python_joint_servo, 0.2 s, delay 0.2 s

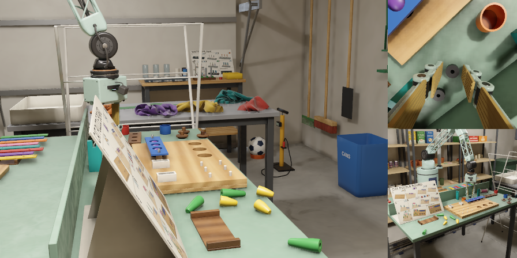R joints -6 51 106 0 23 -125, 783 84 28, 0 0 -100, -76 -65 0, 44. Torso joints 229. Base. Camera 782 -1412 396, 18 96 -20, 98 -19 -2
arm.servo_j([-0.110, 0.889, 1.849, 0.006, 0.408, -2.173])
arm.gripper.move(0.044)
torso.move(0.229)
base.move(0.000, 0.000, 0.000)

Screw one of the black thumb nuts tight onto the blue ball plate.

arm.servo_j([-0.109, 0.888, 1.855, 0.007, 0.396, -2.175])
arm.gripper.move(0.006)
